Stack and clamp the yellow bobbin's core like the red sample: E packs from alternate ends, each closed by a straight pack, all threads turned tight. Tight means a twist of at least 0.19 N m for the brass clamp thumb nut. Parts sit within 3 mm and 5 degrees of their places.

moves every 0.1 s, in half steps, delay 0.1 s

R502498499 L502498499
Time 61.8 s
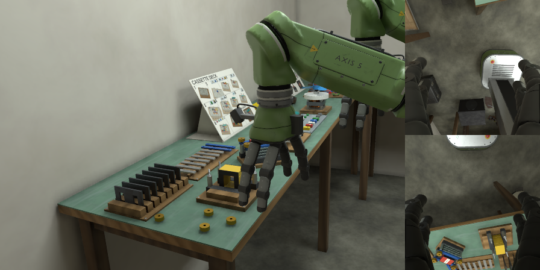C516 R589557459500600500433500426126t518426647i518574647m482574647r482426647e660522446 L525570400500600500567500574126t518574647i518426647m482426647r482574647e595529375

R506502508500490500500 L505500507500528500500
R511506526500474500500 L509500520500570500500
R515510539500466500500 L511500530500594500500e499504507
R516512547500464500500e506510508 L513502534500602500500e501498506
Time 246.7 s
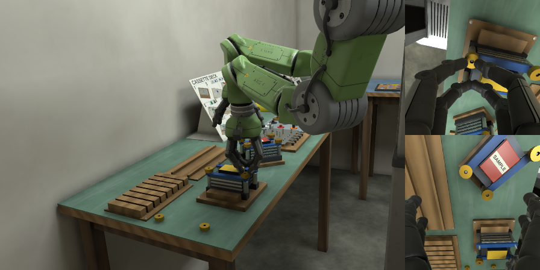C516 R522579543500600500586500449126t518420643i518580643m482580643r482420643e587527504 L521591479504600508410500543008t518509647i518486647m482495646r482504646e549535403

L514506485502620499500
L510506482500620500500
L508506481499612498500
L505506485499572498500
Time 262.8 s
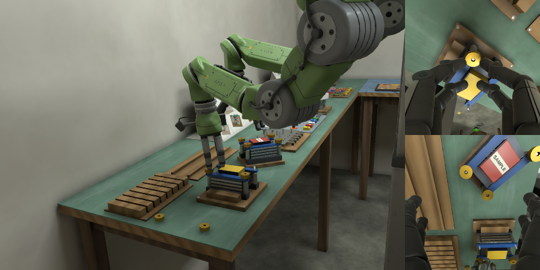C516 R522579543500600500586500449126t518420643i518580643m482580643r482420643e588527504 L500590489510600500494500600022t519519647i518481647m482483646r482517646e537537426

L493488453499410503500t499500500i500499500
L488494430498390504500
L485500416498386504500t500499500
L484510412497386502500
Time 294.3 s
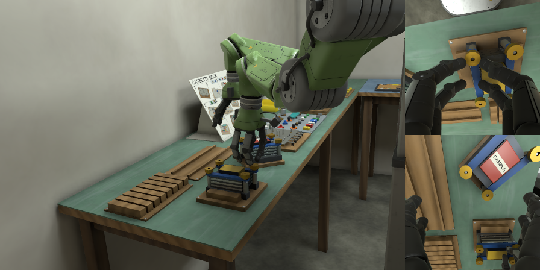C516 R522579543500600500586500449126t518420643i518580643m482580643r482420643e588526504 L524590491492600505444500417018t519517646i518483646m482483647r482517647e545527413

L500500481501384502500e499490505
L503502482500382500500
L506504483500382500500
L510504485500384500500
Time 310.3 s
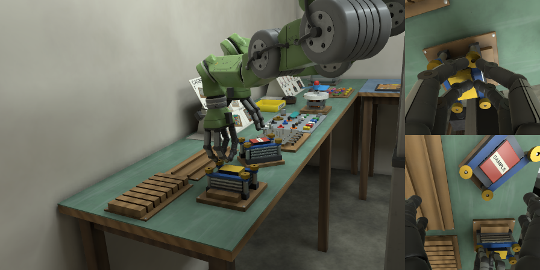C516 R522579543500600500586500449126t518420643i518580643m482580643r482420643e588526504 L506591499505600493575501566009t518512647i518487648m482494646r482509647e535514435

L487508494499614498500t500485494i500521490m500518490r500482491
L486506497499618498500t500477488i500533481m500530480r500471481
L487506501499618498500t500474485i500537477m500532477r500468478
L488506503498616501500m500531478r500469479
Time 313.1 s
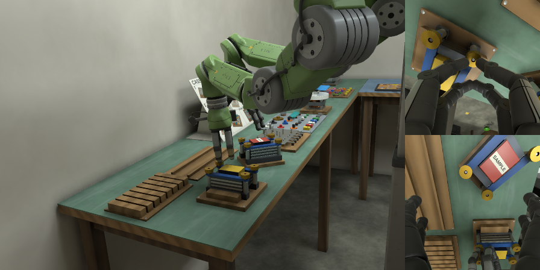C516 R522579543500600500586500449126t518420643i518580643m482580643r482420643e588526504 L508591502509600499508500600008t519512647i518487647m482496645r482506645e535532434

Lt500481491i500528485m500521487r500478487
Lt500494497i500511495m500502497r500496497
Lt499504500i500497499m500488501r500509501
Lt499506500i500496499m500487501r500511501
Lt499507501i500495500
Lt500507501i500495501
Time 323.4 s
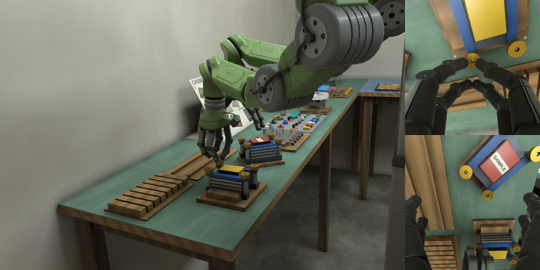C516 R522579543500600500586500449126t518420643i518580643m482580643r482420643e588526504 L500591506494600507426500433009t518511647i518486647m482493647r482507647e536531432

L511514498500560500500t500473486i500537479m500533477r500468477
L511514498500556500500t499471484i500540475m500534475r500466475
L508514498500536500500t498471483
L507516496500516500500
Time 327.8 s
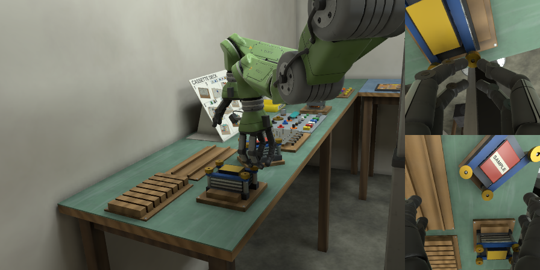C516 R522579543500600500586500449126t518420643i518580643m482580643r482420643e588527504 L531591485507600493573500569011t518513646i518486646m482488647r482513646e544524415

Lm500505500r500495500
Lt501500500i500500499m500505500r500495500
L501504497500508500500i500500499m500505500r500495500
L497508495500542500500t500498499i500503499m500501499r500499499
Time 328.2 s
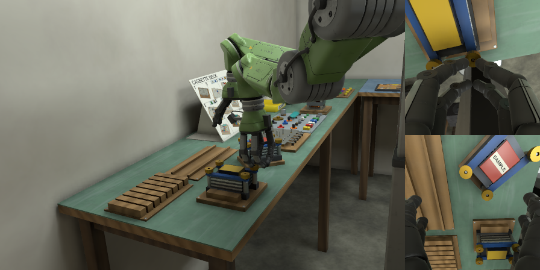C516 R522579543500600500586500449126t518420643i518580643m482580643r482420643e588527504 L531591485507600493571500571008t519511647i518487647m482493647r482508647e544524415

L492514491500580500500t500488495i500518493m500515492r500486493
L487514489500600500500t499478489i500532484m500528482r500473483
L486514492498604501500t499471483i500541474m500535474r500465475
L485514495497604499500m500534475
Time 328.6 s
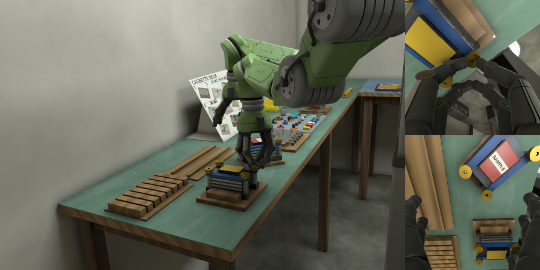C516 R522579543500600500586500449126t518420643i518580643m482580643r482420643e588527504 L528591484502600492598500520009t519511647i518486647m482496645r482506645e544526415

L485514498497606499500
L486514499497606499500m500533476
L488514503497604502500
L490514506497604502500
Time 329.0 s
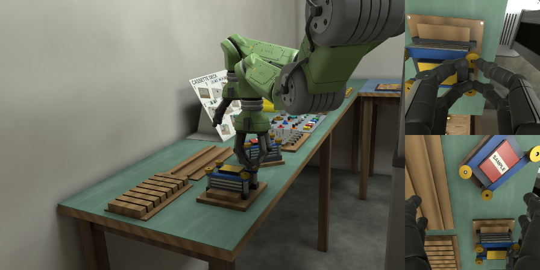C516 R522579543500600500586500449126t518420643i518580643m482580643r482420643e588527504 L525591485495600494584501446009t519511646i518486647m482496645r482505645e544529414

L491514508497606502500
L495514510497606502500
L496514512497604502500
L500514512498604501500
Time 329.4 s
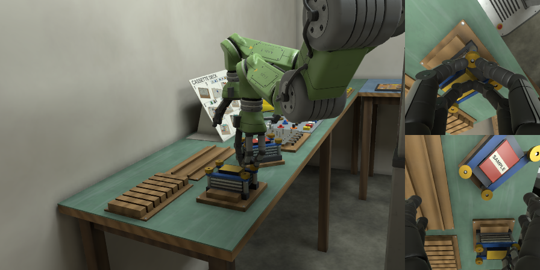C516 R522579543500600500586500449126t518420643i518580643m482580643r482420643e587527504 L523591488491600499522501402009t520511646i518486647m482496645r482505645e545532413

L502514511498598501500
L503514505498564501500
hold
hold
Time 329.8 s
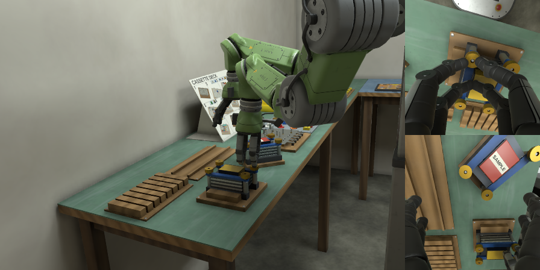C516 R522579543500600500586500449126t518420643i518580643m482580643r482420643e587527504 L523591490492600504468501405008t521510646i518486647m482496645r482505645e545534413

L501514497
L501514497499508503500
L503514501499536503500
L505514504499560503500
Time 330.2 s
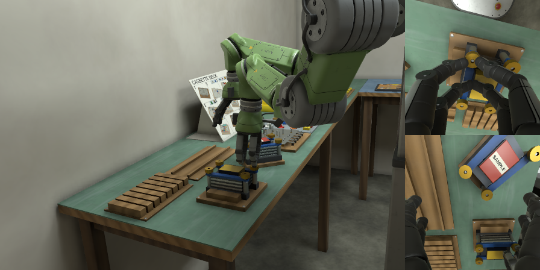C516 R522579543500600500586500449126t518420643i518580643m482580643r482420643e588527504 L523591490492600504463501407008t521510646i518486647m482496645r482505645e545535413

L504514502498546501500
hold
Le501520495
L499514498501504502500
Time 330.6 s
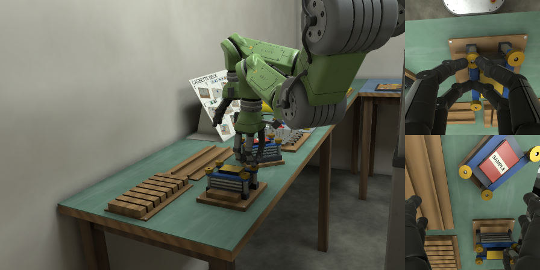C516 R522579543500600500586500449126t518420643i518580643m482580643r482420643e588527504 L524591491493600505442500419008t522510646i518486647m482496645r482505645e545535413

hold
hold
L499508498t497472484i500540475m500533477r500467477
L499502498t497478488i500533482m500525484r500475484
L499500498t497494496i500513494m500504496r500495496
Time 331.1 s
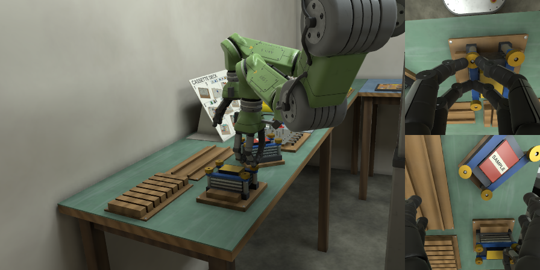C516 R522579543500600500586500449126t518420643i518580643m482580643r482420643e588527504 L524591491493600506442501419008t522510646i518486647m482496645r482505645e545536413

Lt497505500i500499499m500489501r500510501
Lt497507501i500497500m500488502r500511502
Lt498508501i500496500
Lt499504500i500496500
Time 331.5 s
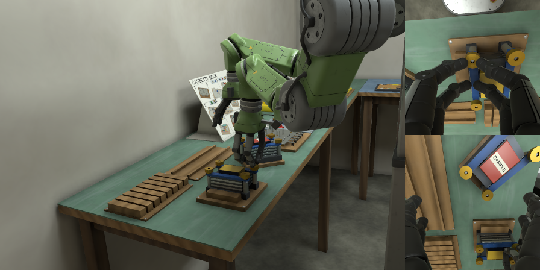C516 R522579543500600500586500449126t518420643i518580643m482580643r482420643e588527504 L524591491493600506441500419012t519514646i518485646m482489645r482512645e545536413

hold
L502492499t500499500i500499500
L501486497500494500500i500501500m500499500
L497488490500466500500
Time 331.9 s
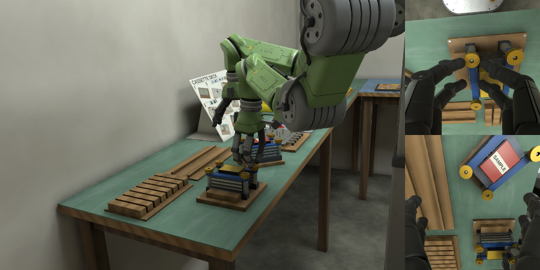C516 R522579543500600500586500449126t518420643i518580643m482580643r482420643e588527504 L524591491493600506441500420020t518518646i518482646m482484647r482516647e545536412

L490494480500434500500
L485500467500420500500
L481500457500418500500
L480500451500418500500
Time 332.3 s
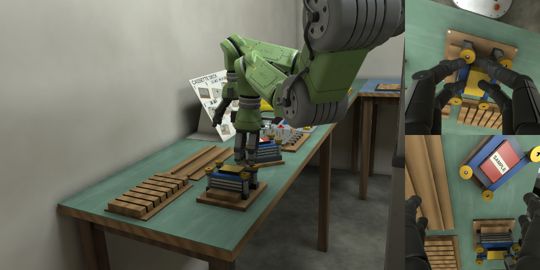C516 R522579543500600500586500449126t518420643i518580643m482580643r482420643e587527504 L521589487491600502478500402018t518517647i518483646m482483647r482517647e545534411

L482500450498418501500
L484500454498416501500
L489500458500416500500
L494500466500418500500
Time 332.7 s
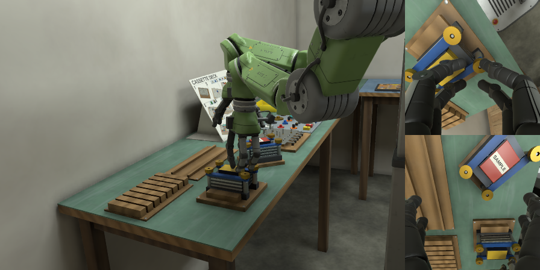C516 R522579543500600500586500449126t518420643i518580643m482580643r482420643e588527504 L517589476492600496540500408018t518517647i518483646m482483647r482517647e547530406

L501500474498418501500
L507506484498418501500
L511510491501418502500
L511508496501418502500
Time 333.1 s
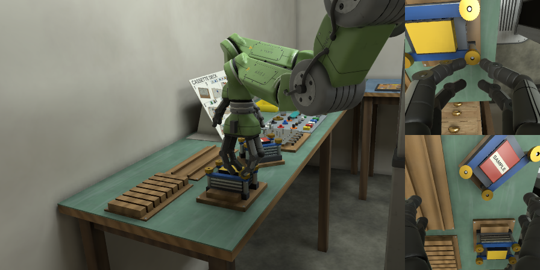C516 R522579543500600500586500449126t518420643i518580643m482580643r482420643e588527504 L517590471496600492586500449018t518517647i518483646m482483647r482517647e548527404

L512502497500418500500
L513500499500418500500
L514500501500416500500
L514502503500416500500
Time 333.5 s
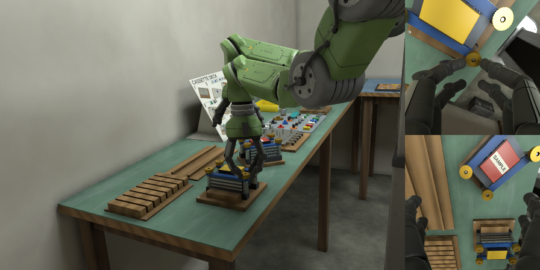C516 R522579543500600500586500449126t518420643i518580643m482580643r482420643e588527504 L520591470501600491600500510018t518517647i518483646m482483647r482517647e548523405

L514502503500418500500t500497500i500502500m500503500r500497500
L512502504500418500500t500495500i500504500m500506500r500495500
L509500507500424500500t500495500i500504500r500494500
L505500504500452500500t500495500i500504500m500506500r500494500
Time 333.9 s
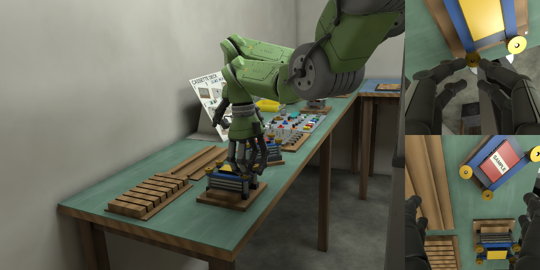C516 R522579543500600500586500449126t518420643i518580643m482580643r482420643e588527504 L522591471506600493574500567014t518515647i518484646m482485647r482515647e548520405

Lt500495500i500505500m500506500r500494500
Lt500495500i500500501m500506500r500494500
Lt500499500i500501500m500503500r500497500
L501504497500508500500t500489495i500516493m500514493r500486493
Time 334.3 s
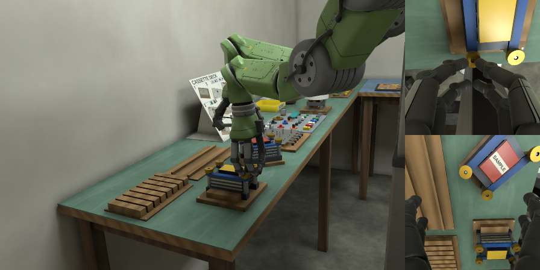C516 R522579543500600500586500449126t518420643i518580643m482580643r482420643e588527504 L523591472508600495558500581008t518511647i518486647m482492647r482508647e548519405

L497510490500548500500t500480489i500530484m500527483r500473483
L492516486500590500500t500472483i500539475m500535474r500465474
L488516488498610501500
L485516490497616499500i500539475
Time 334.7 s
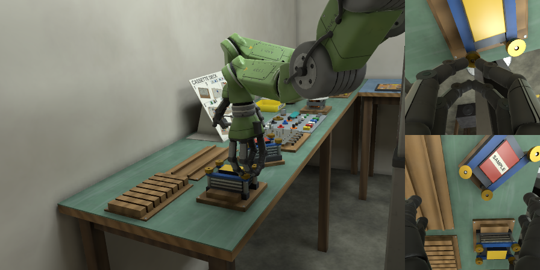C516 R522579543500600500586500449126t518420643i518580643m482580643r482420643e588527504 L522591471505600493582500557008t518510647i518486647m482495645r482505645e549520405

L484516493496616498500m500533476r500467476
L484516496497616499500
L484516500497616499500
L486516504496616500500
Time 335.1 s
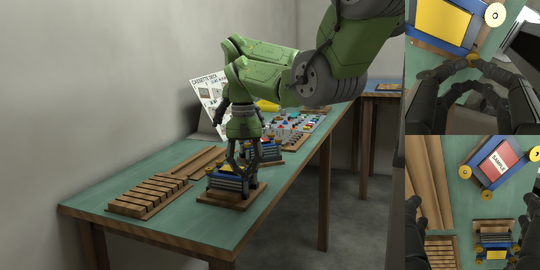C516 R522579543500600500586500449126t518420643i518580643m482580643r482420643e588527504 L518591470497600493597501476008t518510647i518486647m482495645r482505645e549524404

L488516507496614500500
L490516511497614502500
L494516513497616502500
L497516514497616502500
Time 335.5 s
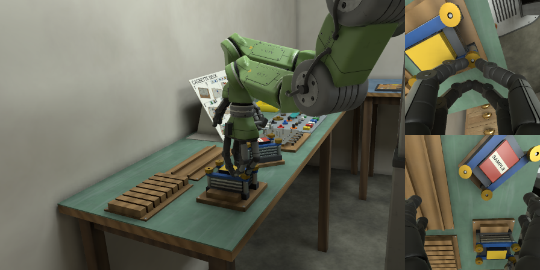C516 R522579543500600500586500449126t518420643i518580643m482580643r482420643e587527504 L515591473492600497547501412008t518510647i518486647m482495645r482505645e549527403

L501516513498616501500
L504516514498608501500
L504516507498570501500
hold
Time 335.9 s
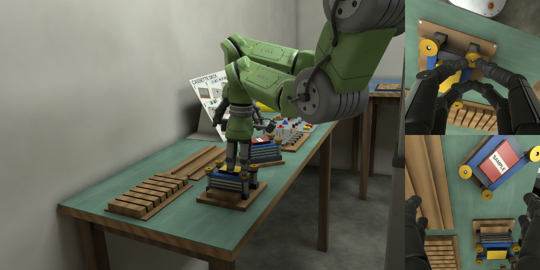C516 R522579543500600500586500449126t518420643i518580643m482580643r482420643e587527504 L515591476492600504467501406008t519511647i518486647m482495645r482505645e549530403

hold
hold
L505516501499534503500
L508516505499566503500
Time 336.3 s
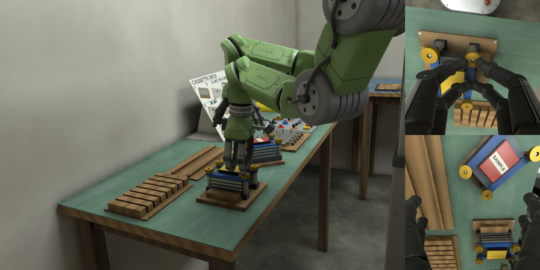C516 R522579543500600500586500449126t518420643i518580643m482580643r482420643e588527504 L515591477492600504457501410008t519510647i518486647m482495645r482505645e549531403

L510518505500578500500
L509516504500572500500
L509516499500546500500
L505516497501520502500
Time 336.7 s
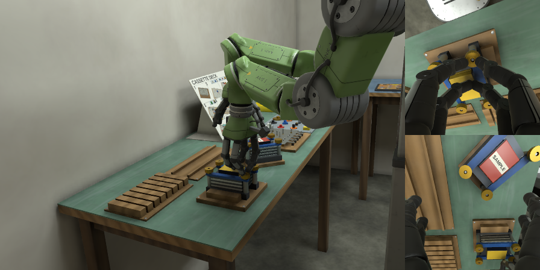C516 R522579543500600500586500449126t518420643i518580643m482580643r482420643e588527504 L516591479495600508420501440008t521511647i518486647m482495645r482505645e549532403

hold
hold
L506518499500532500500
L509518499500554500500
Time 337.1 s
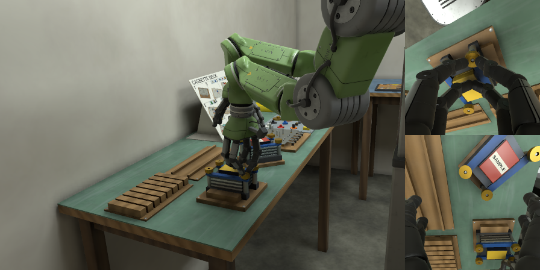C516 R522579543500600500586500449126t518420643i518580643m482580643r482420643e588527504 L517591479495600508416500446008t522510647i518486647m482495645r482505645e549532403

L506516499500540500500
L505516497498518501500
hold
hold
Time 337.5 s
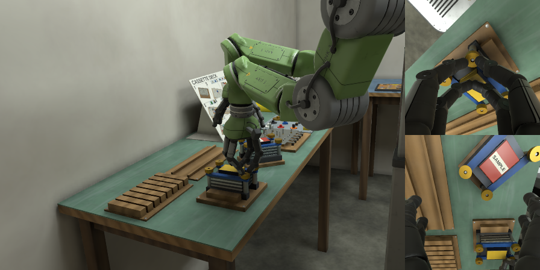C516 R522579543500600500586500449126t518420643i518580643m482580643r482420643e588527504 L518591479497600509405500468008t522510647i518486647m482495645r482505645e549533403

L502510496t496473484m500533477r500467477
L502504496t497478488i500531482m500525484r500475484
Lt497493496i500512494m500504496r500496496
L502502496t497505500i500498499m500490501r500510501
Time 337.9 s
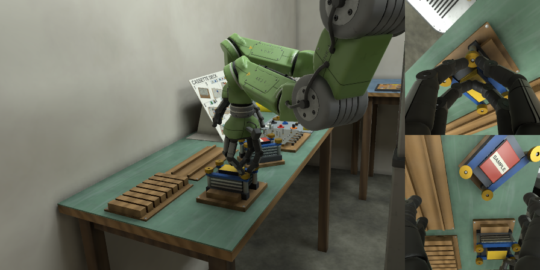C516 R522579543500600500586500449126t518420643i518580643m482580643r482420643e588527504 L518591479497600508405500468008t522511647i518486647m482495645r482505645e549533403

Lt497507500i500496499m500488501r500512501
Lt498508500i500496500m500490502r500510502
Lt498507501
Lt499501501i500499501
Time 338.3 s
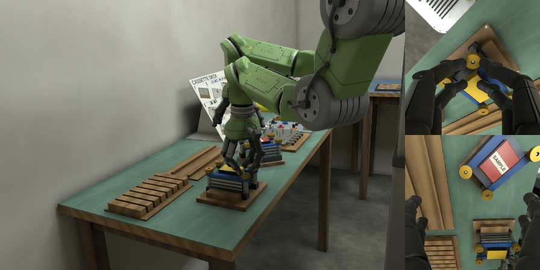C516 R522579543500600500586500449126t518420643i518580643m482580643r482420643e588527504 L518592479497600509405500470018t519518646i518483646m482484646r482515646e549533403

L500492500t499499500
L499486498500494500500t500498500
L487488501500458500500
L473492505500420500500
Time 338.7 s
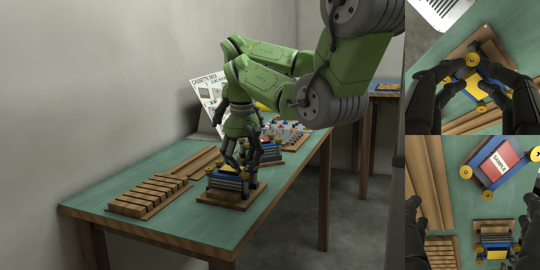C516 R522579543500600500586500449126t518420643i518580643m482580643r482420643e588527504 L517590479497600508407500464019t518518647i518483647m482483646r482516646e549533403

L454496513501402502500
L441498519501400502500
L435500523500400500500
L433500524500400500500
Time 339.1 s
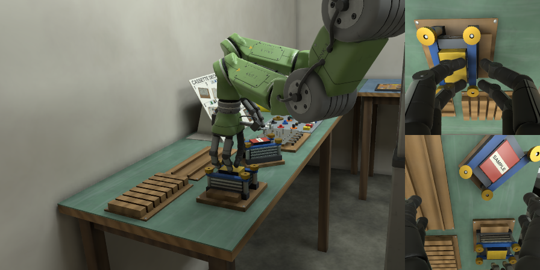C516 R522579543500600500586500449126t518420643i518580643m482580643r482420643e588527504 L506589482492600504454500411019t518517647i518483647m482483646r482516646e547531409

L436498522501398502500
L447498516501398502500
L465498507501400502500
L482498501499400503500e483492526
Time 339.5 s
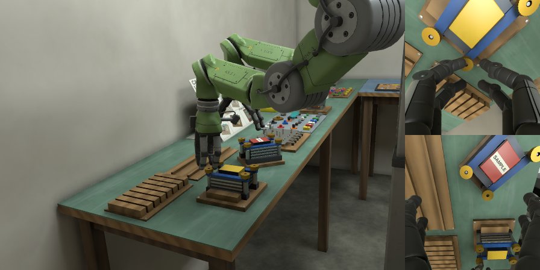C516 R522579543500600500586500449126t518420643i518580643m482580643r482420643e588527504 L493589486492600497529500404019t518517647i518483647m482483646r482516646e540529421

L499504494498400501500
L508510490500398500500
L515508491501398502500
L516502492501400502500
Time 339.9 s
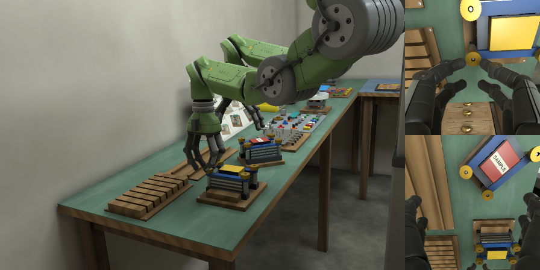C516 R522579543500600500586500449126t518420643i518580643m482580643r482420643e588527504 L493591485496600491588500452019t518517647i518483647m482483646r482516646e537526426

L516500495501400502500
L515500498500398500500
L515502502500398500500
L515502505500400500500t500497500i500504500m500502500r500498500
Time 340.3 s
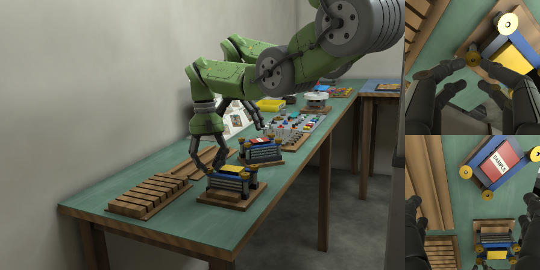C516 R522579543500600500586500449126t518420643i518580643m482580643r482420643e588527504 L496591484503600491597500526019t518517647i518483647m482483646r482516646e537522426

L514500508500400500500t500495500i500506500m500505500r500495500
L511500507500406500500t500495500
L508500505500442500500t500495500i500506500m500505500r500495500
L504502500500480500500t500495500i500506499m500505500r500495500
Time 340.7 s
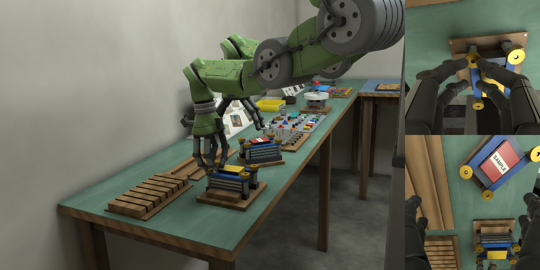C516 R522579543500600500586500449126t518420643i518580643m482580643r482420643e588527504 L499591486508600494557500582010t518512647i518487647m482488646r482512646e536518427

Lt500495500i500501499m500505500r500495500e505538492
Lt500499499m500505500r500495500
Lt500500499m500505500r500495500e503534493
Lt500489495i500517493m500513494r500487494
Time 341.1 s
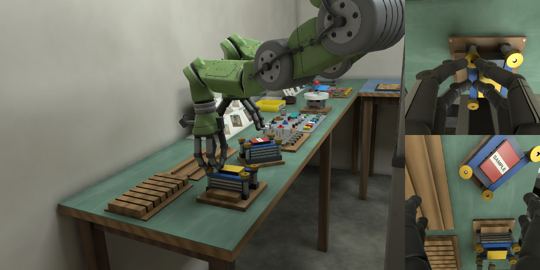C516 R522579543500600500586500449126t518420643i518580643m482580643r482420643e588527504 L499591487508600495554500584009t518510647i518486647m482493647r482507647e537519426

L502502496t500478489i500531484m500526484r500474484
L502502496500508500500t500471483i500541474m500535474r500465474
L498508489500548500500
L493514485500592500500
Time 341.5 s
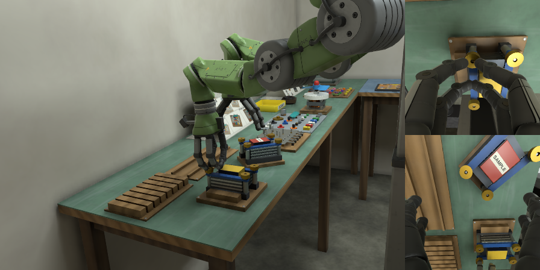C516 R522579543500600500586500449126t518420643i518580643m482580643r482420643e588527504 L499591486507600495559500581008t518510647i518486647m482495645r482505645e537519426

L491516485499614498500m500533476r500467476
L487516487497618499500
L485516490497618499500
L485516495497618499500
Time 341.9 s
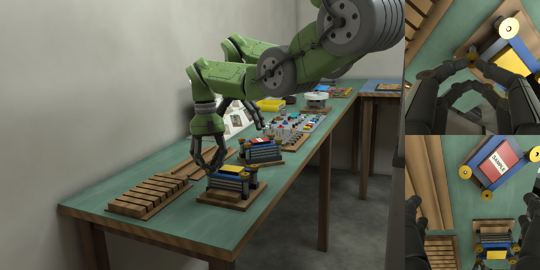C516 R522579543500600500586500449126t518420643i518580643m482580643r482420643e588527504 L496591485500600492599501512008t518510647i518486647m482495645r482505645e537522426

L485516498497616499500
L485516502496616500500
L487516505496618500500
L489516509496618500500
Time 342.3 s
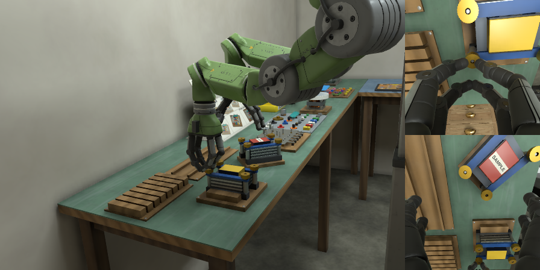C516 R522579543500600500586500449126t518420643i518580643m482580643r482420643e588527504 L492591486494600495573501432008t518510647i518486647m482495645r482505645e538526425

L493516511498616501500
L496516512498608501500
L499516505498570501500
hold
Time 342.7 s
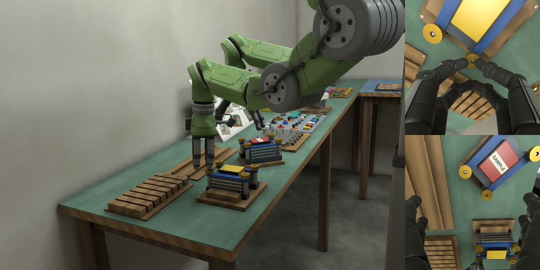C516 R522579543500600500586500449126t518420643i518580643m482580643r482420643e587527504 L491591489491600501503501400008t520510647i518486647m482495645r482505645e538529424

L502516499
hold
L503516498499510503500
L504516502499536503500
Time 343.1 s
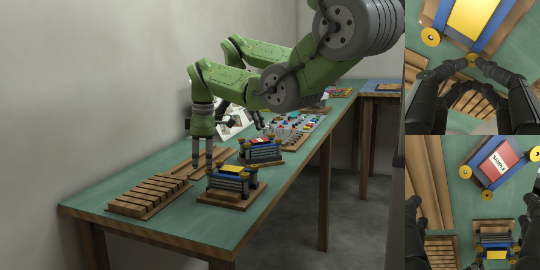C516 R522579543500600500586500449126t518420643i518580643m482580643r482420643e587527504 L490591489491600501499501400008t521510647i518486647m482495645r482505645e538530424

L504516507498562501500
L507516508498574501500
L507516508498572501500
L505516504498548501500
